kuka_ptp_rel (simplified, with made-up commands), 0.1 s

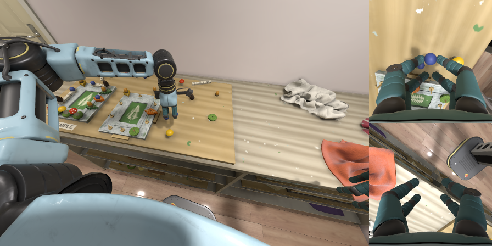R joints 129 106 -113 130 -88 107 74, 312 -401 969, 0 0 -100, -68 74 0, 42, tips 19 -29 131, 19 29 131, -19 29 131, -19 -29 131. L joints 111 50 -112 111 100 -79 78, 447 190 929, 1 -1 -100, -93 -36 0, 19, tips 18 18 131, 19 -18 131, -19 -11 128, -19 11 128. Torso joints 650. Base. Head 18 53. Camera 123 22 1342, 57 19 -80, 31 -95 0

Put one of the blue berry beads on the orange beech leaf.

R: PTP_REL {A1 -0.03, A2 0.00, A3 -0.04, A4 0.00, A5 -0.03, A6 -0.05, A7 -0.01}
R: GRIP(42.4)
L: PTP_REL {A1 0.50, A2 3.32, A3 -0.60, A4 -0.58, A5 -0.56, A6 -0.88, A7 -2.11}
L: GRIP(4.3)
